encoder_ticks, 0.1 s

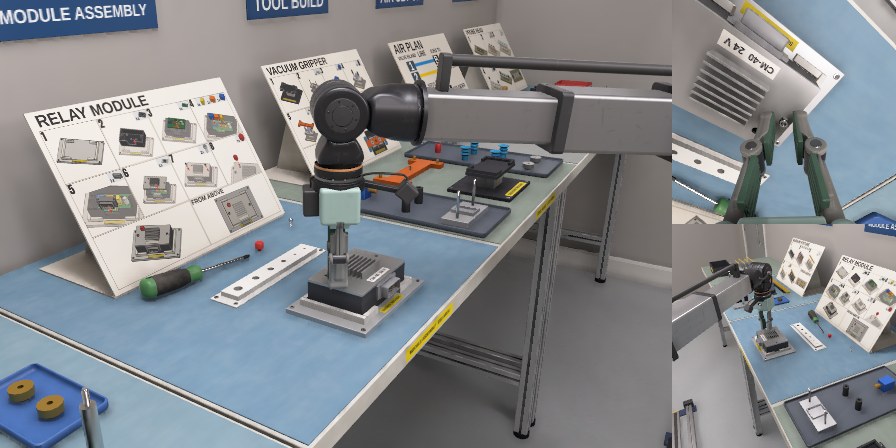R joints 51 94 153 153 0 -93 2, 533 -595 65, 1 -1 -100, 79 61 0, 17. Torso joints 611. Camera 1189 -180 446, -78 -50 -37, -53 85 -1
2627,3116,153,153,2047,990,2068,17,611

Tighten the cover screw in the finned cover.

2629,3116,153,153,2053,988,1600,17,611
